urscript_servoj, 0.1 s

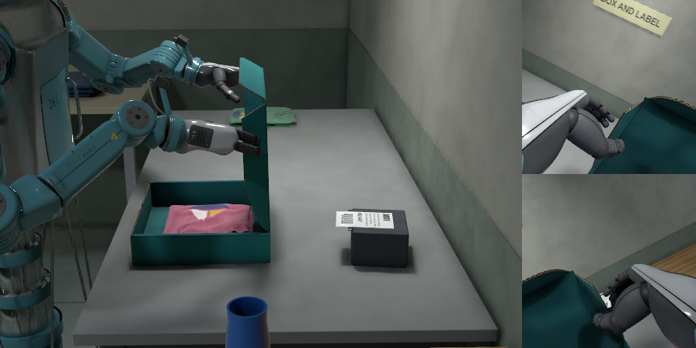R joints 21 49 -23 131 20 -52 112, 516 -182 261, 49 77 -41, 84 -54 -2, 34, tips 15 22 124, 21 71 125, 4 72 126. L joints 28 51 -33 131 16 -52 119, 519 158 261, 47 -79 -40, -85 -52 2, 35, tips 15 -22 124, 21 -72 125, 4 -72 125. Torso joints 331. Base. Camera 533 -1470 681, 1 94 -35, 100 -2 -1
servoj([0.3630, 0.8498, -0.3935, 2.2928, 0.3410, -0.9064, 1.9561]) # right
rq_move(164) # right
set_thumb([0.015, 0.022, 0.124]) # right
set_index([0.021, 0.071, 0.125]) # right
set_middle([0.004, 0.072, 0.126]) # right
servoj([0.4926, 0.8819, -0.5690, 2.2801, 0.2740, -0.8997, 2.0782]) # left
rq_move(163) # left
set_thumb([0.015, -0.022, 0.124]) # left
set_index([0.021, -0.072, 0.125]) # left
set_middle([0.004, -0.072, 0.125]) # left
set_torso([0.331])
set_base([0.000, 0.000, 0.0000])

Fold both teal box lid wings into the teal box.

servoj([0.3783, 0.9701, -0.4080, 2.2062, 0.5535, -0.6638, 1.8514]) # right
rq_move(163) # right
set_index([0.021, 0.070, 0.125]) # right
servoj([0.5233, 0.9860, -0.5941, 2.1964, 0.4651, -0.6567, 1.9803]) # left
rq_move(164) # left
set_thumb([0.015, -0.023, 0.124]) # left
set_index([0.021, -0.072, 0.126]) # left
